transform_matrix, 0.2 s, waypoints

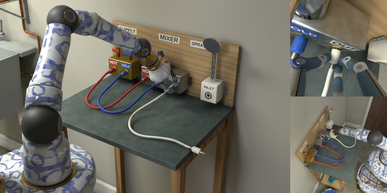R 692 10 66, 57 -16 -81, -10 -99 13, 8, tips 0 -25 145, 3 3 147, -6 3 147. Base. Camera -477 -827 763, 68 57 -46, 64 -77 -1
matrix: 0.817 -0.101 0.568 0.692 -0.008 -0.987 -0.163 0.010 0.577 0.128 -0.807 0.066; gripper: 0.008; thumb: 0.000 -0.025 0.145; index: 0.003 0.003 0.147; middle: -0.006 0.003 0.147
base: 0.000 0.000 0.000

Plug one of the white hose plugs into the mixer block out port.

matrix: 0.811 -0.106 0.576 0.707 -0.012 -0.986 -0.166 0.010 0.585 0.127 -0.801 0.064; gripper: 0.047; thumb: 0.000 0.009 0.124; index: -0.036 -0.021 0.098; middle: 0.037 -0.022 0.098
